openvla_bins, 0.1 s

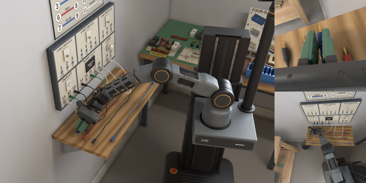R -279 179 1651, -52 83 -21, -81 -41 42, 11. Base. Camera 1213, 3 -79 -62

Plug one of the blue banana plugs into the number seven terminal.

144 122 121 129 138 122 0 128 128 128
